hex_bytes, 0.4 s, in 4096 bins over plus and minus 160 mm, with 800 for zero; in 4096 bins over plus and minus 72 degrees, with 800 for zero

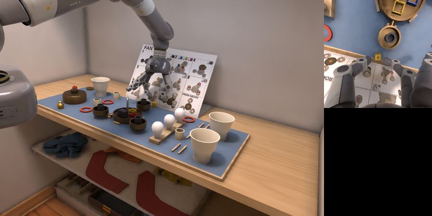R -9 366 1057, -6 99 -15, -94 0 33, 32, tips 0 -30 176, 30 124 157, 0 26 178, -30 124 158. Base. Camera 440, 2 38 93, 100 -6 0

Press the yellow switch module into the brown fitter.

7F77FB814800800800CC380081D7F88007EF8018008158088007FC7F9800800800
